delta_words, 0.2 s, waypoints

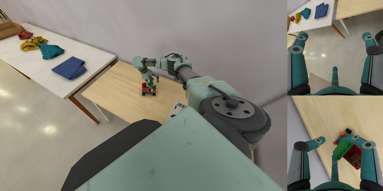R 85 623 570, 52 86 -1, -86 52 1, 64, tips 0 -38 147, 36 19 147, -36 19 147. L -564 261 -74, -9 66 74, 99 12 1, 142, tips 0 82 147, 71 -41 147, -71 -41 147. Base. Head -35 55. Camera 757, 0 82 58, 100 0 0

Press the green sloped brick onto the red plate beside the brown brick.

R left 2 down 8 tipleft 2 close 15t500501499i459494485m542493484 L right 0 tipaway 0 B500500500 E501500
